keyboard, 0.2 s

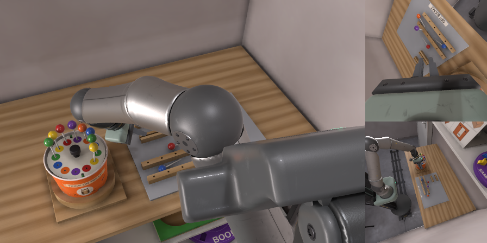R -87 734 642, 43 80 42, -16 53 -83, 13. Camera 944, 2 74 67, 100 -3 0

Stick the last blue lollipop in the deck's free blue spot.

> d14 f41 w3 k9 q8 l6
